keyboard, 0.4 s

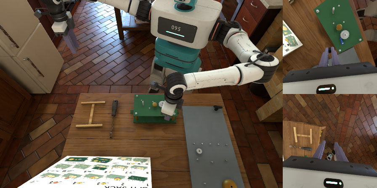R -373 532 664, 0 100 0, 2 0 100, 40. L 107 677 325, 0 100 0, 40 0 92, 12. Base. Camera 812, -3 83 56, 100 3 0

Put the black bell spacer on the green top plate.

L> a73 r33 w54 x12
